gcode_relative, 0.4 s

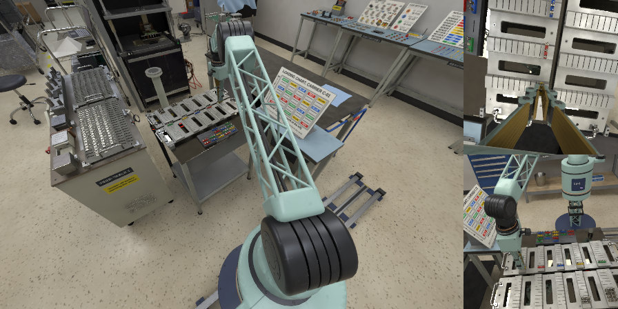R 1026 -398 77, 0 0 -100, 100 7 0, 6. Camera 43 167 795, 53 -36 -77, -56 -83 0

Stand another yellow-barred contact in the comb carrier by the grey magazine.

G91 G1 X-1.3 Y0.4 Z-5.1 A0.0 B0.0 C0.0 S0.0
